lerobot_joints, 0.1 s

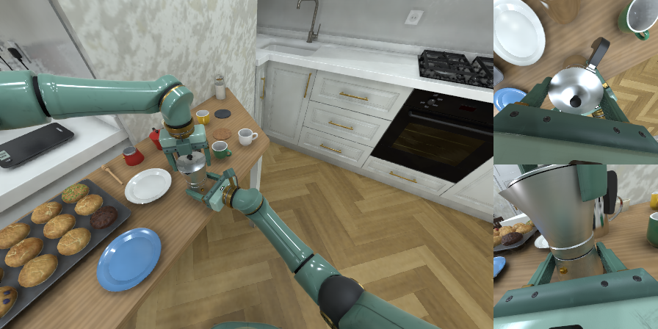R joints 29 -8 -39 67 -107 31 -83, 516 184 39, 43 89 -13, 90 -44 1, 76. L joints 107 34 -111 92 -108 89 -136, 516 185 132, 0 1 -100, 27 -96 -1, 87. Torso joints 342. Base. Camera 144 3 529, 69 3 -72, 5 -100 0
{"right_j1.pos": 29.0, "right_j2.pos": -8.4, "right_j3.pos": -38.6, "right_j4.pos": 67.1, "right_j5.pos": -107.0, "right_j6.pos": 30.5, "right_j7.pos": -83.3, "right_grip.pos": 69, "left_j1.pos": 107.4, "left_j2.pos": 34.4, "left_j3.pos": -111.3, "left_j4.pos": 92.1, "left_j5.pos": -108.0, "left_j6.pos": 89.3, "left_j7.pos": -135.6, "left_grip.pos": 79, "t1.pos": 341.9, "forward.pos": 0.0, "left.pos": 0.0, "turn_left.pos": 0.0}

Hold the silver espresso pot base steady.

{"right_j1.pos": 29.1, "right_j2.pos": -8.4, "right_j3.pos": -38.6, "right_j4.pos": 67.0, "right_j5.pos": -106.7, "right_j6.pos": 30.8, "right_j7.pos": -83.4, "right_grip.pos": 60, "left_j1.pos": 107.8, "left_j2.pos": 34.5, "left_j3.pos": -112.4, "left_j4.pos": 92.4, "left_j5.pos": -106.9, "left_j6.pos": 87.5, "left_j7.pos": -151.0, "left_grip.pos": 70, "t1.pos": 341.6, "forward.pos": 0.1, "left.pos": 0.0, "turn_left.pos": 0.0}
